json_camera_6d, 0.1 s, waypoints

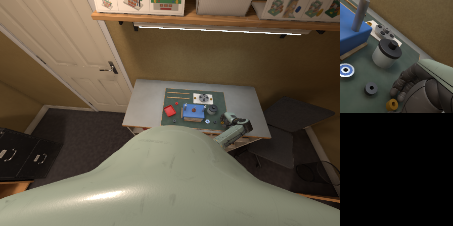R 449 79 954, 0 47 88, 9 -88 47, 30, tips 19 31 148, 31 81 150, 8 81 150, -13 48 76. Camera 915, 0 -47 -88
{"arm": {"position": [0.449, 0.079, 0.954], "rotation": [-0.996, -0.076, 0.042, 0.086, -0.877, 0.472], "gripper": 0.030, "thumb": [0.019, 0.031, 0.148], "index": [0.031, 0.081, 0.150], "middle": [0.008, 0.081, 0.150], "ring": [-0.013, 0.048, 0.076]}}

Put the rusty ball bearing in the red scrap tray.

{"arm": {"position": [0.448, 0.070, 0.937], "rotation": [-0.996, -0.076, 0.037, 0.084, -0.883, 0.461], "gripper": 0.031, "thumb": [0.019, 0.031, 0.149], "index": [0.031, 0.081, 0.150], "middle": [0.009, 0.081, 0.150], "ring": [-0.013, 0.048, 0.080]}}
